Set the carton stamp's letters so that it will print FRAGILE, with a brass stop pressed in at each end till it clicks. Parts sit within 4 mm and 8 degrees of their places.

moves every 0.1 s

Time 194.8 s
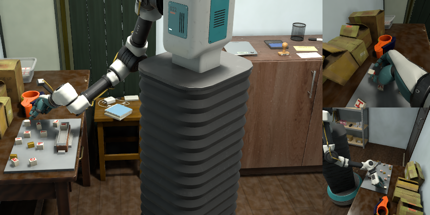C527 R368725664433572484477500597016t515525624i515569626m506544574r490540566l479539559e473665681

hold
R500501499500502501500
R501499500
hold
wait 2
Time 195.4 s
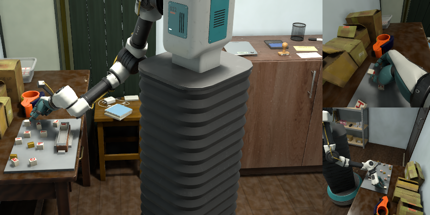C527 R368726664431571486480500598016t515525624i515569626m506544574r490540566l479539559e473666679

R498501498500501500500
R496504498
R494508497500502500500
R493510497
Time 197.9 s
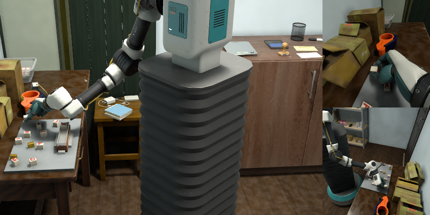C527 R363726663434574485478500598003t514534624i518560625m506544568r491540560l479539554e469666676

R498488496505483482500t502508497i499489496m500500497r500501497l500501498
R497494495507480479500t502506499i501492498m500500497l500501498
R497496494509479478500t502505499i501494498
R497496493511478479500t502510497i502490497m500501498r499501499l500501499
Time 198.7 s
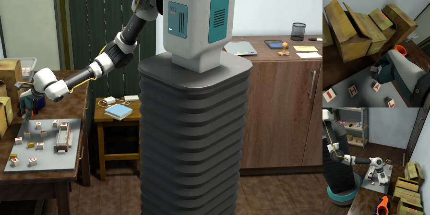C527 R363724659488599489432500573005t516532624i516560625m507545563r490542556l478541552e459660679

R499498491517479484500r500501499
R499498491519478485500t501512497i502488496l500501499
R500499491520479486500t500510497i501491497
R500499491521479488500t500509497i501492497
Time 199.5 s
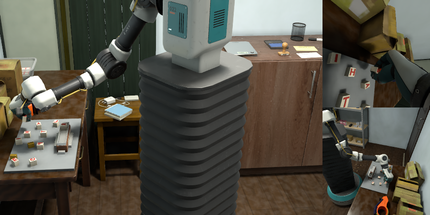C527 R363724655511590543403500526006t516532624i516560625m507545563r490543556l478542551e455664659

R502501491522479496500t501513496i502487495
R503507493520482498500t501512497i502488496r500501499
R503513495516485499500t501511497i502489497m500500499l500500499
R502515497510491500500t501515496i502486496
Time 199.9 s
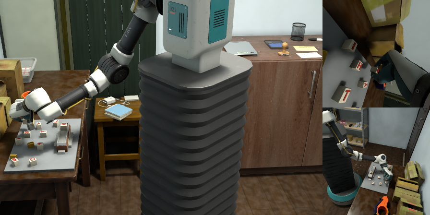C527 R364726653501575567400500501005t516532624i516560625m507545563r490543556l478541551e458666652

R501514498504496500500t501514496
R501511499501499500500t501511497i502489496
R502509499t501508498i502491497
R501505500t500506499i501493498m500500501r500500501l500500501
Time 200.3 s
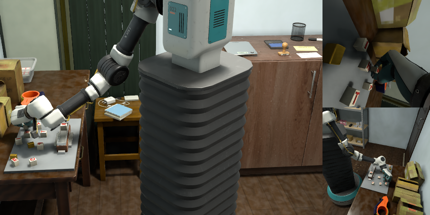C527 R364731653499572570400501497005t515532624i516560626m507545562r490543556l478541551e457666649

R501503500t500504499i500495499m500500502r500499502
R501502500t500504499i500496499m500499504r500499503l501499503
Rt500503499i500496499m500499504r500499503l501499503
R501500500i500497499m500499504r500499503l501499503
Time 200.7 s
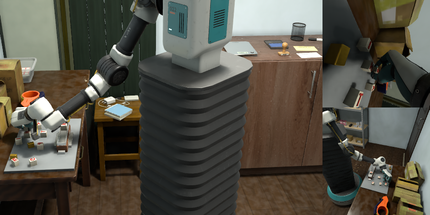C527 R364733653499572569400501497006t515531625i515561626m507544566r490542558l479540553e457666648

Rt500502499m500500504r500499503l500499503
Rr500499503
Ri500498499m499500503l500500502
Rt501506499i501495499
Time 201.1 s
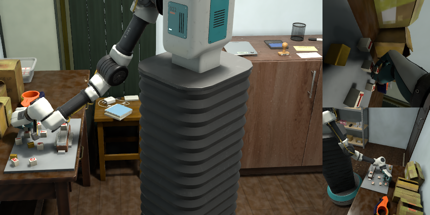C527 R364733653499572569400501497006t515531624i515561626m507544570r490541562l478540556e457665648

Rt501510497i501491497m500500499r500500499l501500499
Rt502515496i503485495m500500497r500500497l501501498
R502498500t502515495i503484494
Rt501514496i502486495m500500497r500500497l500501498
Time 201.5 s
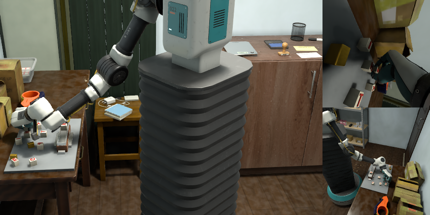C527 R364733653499572569400500497004t516532624i516560625m506544568r490541560l479540555e457666648

Rt501513497i501487496m500500497r500501497l500500498
Rm500500497l500500498
Rt501512496i502488496m500500497l500501498
Rt501509497i502490497m500501498r499501498l500501498
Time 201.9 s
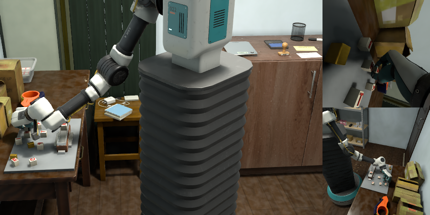C527 R364733653499572569400500497005t516532625i515560626m506544565r490542557l479541552e457666649

Rt501505499i501495499m500500499r500500499l500500499
Rt500500501i499500500m500500502r500500501l500499501
Rt500498500i499502500
Rt500496500i499504500r500500501
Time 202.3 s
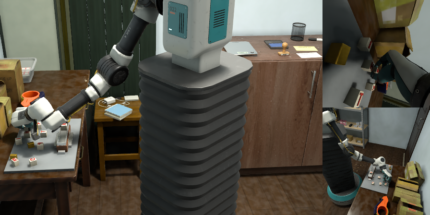C527 R364733653499572569400500497007t515530625i515562626m506544565r490542557l478541552e457666649

Rt500492499i500509499m500500502r500500502l500500502
Rt500494499m500498504r500500503l501498503
Rt500497500i500505500m500498504r500499504l501498503
Ri500501500m500498504r499500504l501498503
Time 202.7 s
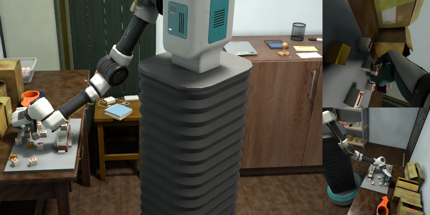C527 R364733653499572569400500497017t515524624i515570625m507542569r490542560l479539555e457666649

R501496499m500501505l500500502
R501493497r500500502l500500502
R501489494r500500502
R501485491l500500502
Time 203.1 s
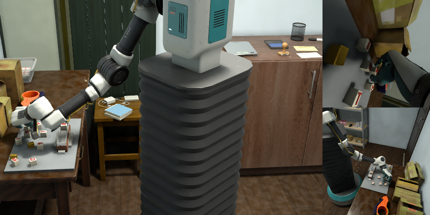C527 R364731652498572569400500497017t515524625i515570625m507543574r490541564l479539558e457666649

R501483490r500500502
R501484491
R501488494r500499501
hold
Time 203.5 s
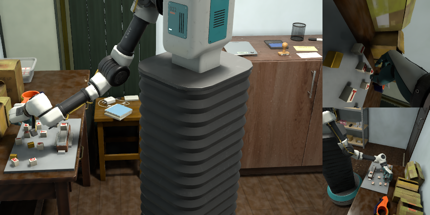C527 R364726649498572569400500497017t515524625i515570625m507543574r490541565l478539559e458666649

R501497499
hold
hold
R501497500499497500500t500497500i500502500
R502496501497493500500
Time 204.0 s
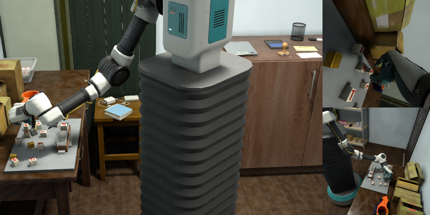C527 R364726649498572569400501497017t515524625i515570625m507543574r490540566l478539559e458666649

R503495503494484500500
R504495505491477499500
R504495507489469497500
R503495507487466496500
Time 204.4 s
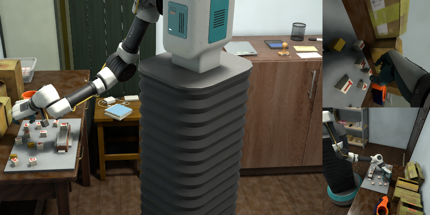C527 R364725650482579559405501470021t515522625i515571625m507543574r490540566l478539559e464667665

R503495506488465495500
R503495505488467494500
R502496505490471493500
R501497505492474493500
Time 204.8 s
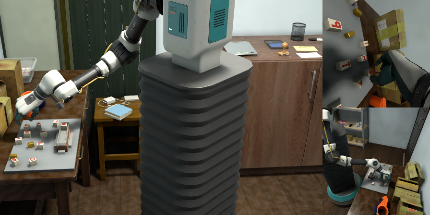C527 R365724652468588535427500432021t515521625i515571625m507543574r490540566l478539559e464658687

R500497504494478494500
R500497503495481494500
R500497503496483494500
R501498503496484494500
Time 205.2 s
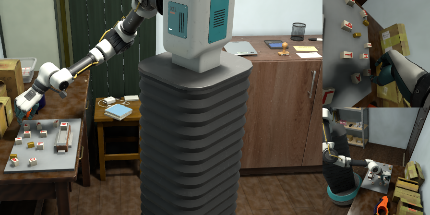C527 R364724653468593520447500415021t515521625i515571625m507543574r490540566l478539559e459649695

R501498503497484494500
R501497502497483494500
R500497502497482493500
R500497502497481493500
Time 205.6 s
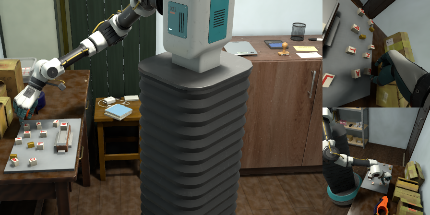C527 R364724654472595510467500406021t515521625i515571625m507543574r490540566l478539559e452642697

R500497502498479492500
R500496501498479492500
R501497500499482493500
R501497499499488495500
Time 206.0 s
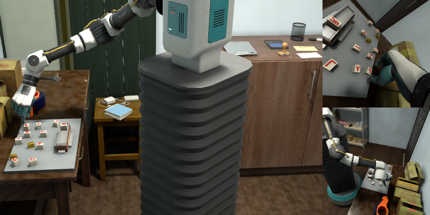C527 R364723654480598501493500400021t515521625i515571625m507543574r490540566l478539559e444641690

hold
R502498500500498499500
hold
hold
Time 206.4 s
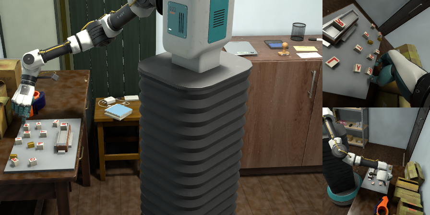C527 R364724654482598500498500400021t515521625i515571625m507543574r490540566l478539559e442641688

hold
R500502500500499500500
R500507499501498500500
R501512499501497500500
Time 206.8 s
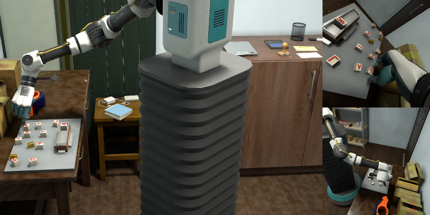C527 R364726655482598500500500400021t515521625i515571625m507543574r490540566l478539559e441642686

R502514499
R502512500
R502509499
R501504499500500500500
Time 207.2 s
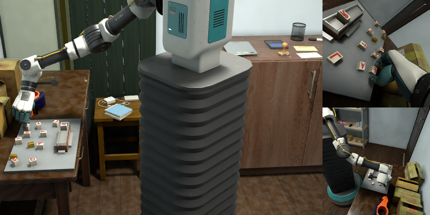C527 R364731655482598500501500400021t515521625i515571625m507543574r490540566l478539559e440645680

hold
hold
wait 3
R502497499
hold
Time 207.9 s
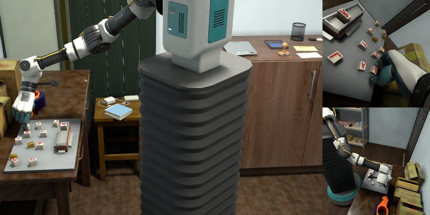C527 R364731654483598500501500400021t515521625i515571625m507543574r490540566l478539559e439645679

R502497499
hold
hold
R502497499t500507500i500496500
hold
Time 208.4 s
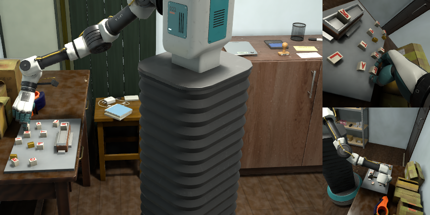C527 R364731654483598500501500400017t515524625i515570625m507543574r490540566l478539559e439645679

Ri500496500
Rt500504500i500496500
Rt500501500i500499500
Rt501514496i502487496m500500499r500500499l501501499
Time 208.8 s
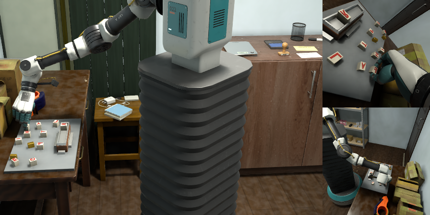C527 R364731654483598500501500400011t515529625i516567625m507543574r490540566l478539559e440645679

Rt503531487i505471488m500500497r500500497l501501498
Rt505541479i507462480l501501497
R502495500t505539480m500500497r500500497
R502491500t504537481i507463481m500500497r500500497l501500498
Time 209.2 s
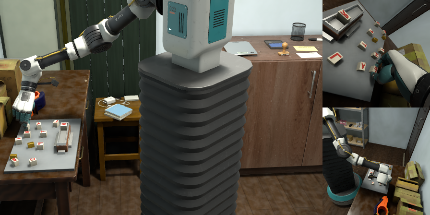C527 R364730654483598500501500400006t516533624i515565625m507543571r490541562l479540556e440645680

R502484500500501500500t504534483i507465483m500500497l500500498
R504478499500502500500t503530486i506469486m500500497r500500497l500500498
R508475498500507500500t502526489i504472489m500500497l500500498
R515479497500513500500t502522491i504476491m500500497r500501497l500501498
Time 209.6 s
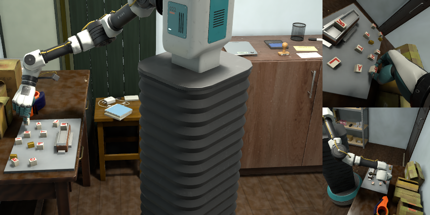C527 R366723654483598501496501400006t515533624i518565625m507543567r490540559l479540554e443641689

R520485495500519500500t502519493i503479493m500500497l500501498
R522489494500521500500t503517494i501480493m500500497r500501498l500501498
R521492493500520500500i503481494m500501498r500501498
R519493494500518500500t502517495i502482494l500501499
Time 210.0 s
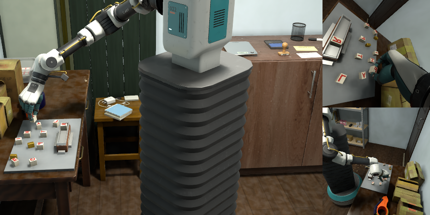C527 R373719653483598506470501405008t515532624i516565625m507544563r490542557l478541552e449633703

R517494494499517500500t502520493i502479492m500502499r500501499l500501499
R516494495499517500500t503523491i503476491r499501499
R516495495499516500500t503523492i504477492
R517495495500516499500t503522492
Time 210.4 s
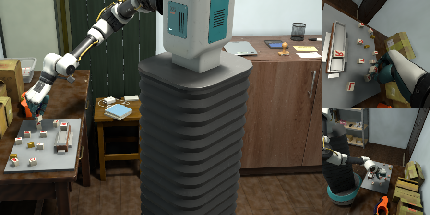C527 R379718652485598509451500413008t515532624i515565625m507545563r490543556l478542551e455631709

R517494495500517499500
R518493495500519500500t503521493i504479493
R521493494500521500500t503519493i503481493
R524492493500525500500t502518494i502482494
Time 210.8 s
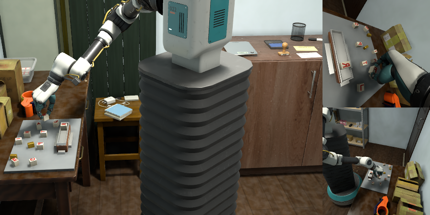C527 R387716650488599512431501428008t515531624i516565625m507545563r489543556l478542551e460632711

R529492492500530500500t502517494i501483494
R532492491500535500500
R534495491500537500500t502517495i503484495
R532497491500536500500
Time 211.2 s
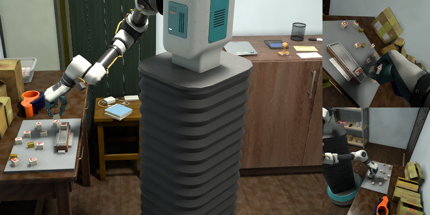C527 R399714648495599516406500466009t515531624i515564625m507545563r489543556l478542551e473643709

R527500493501529500500t502519494i503482494
R518503495501519500500
R509504497501510500500
R503503498t502517494i503483494
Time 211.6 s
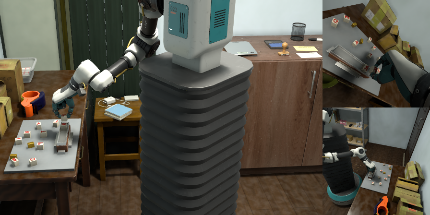C527 R406715647498599517401500490009t515531624i515564625m507545563r489543556l478542551e486656699

Rt502516495i503484495
hold
Rt502517494i502483494
Rt502518494
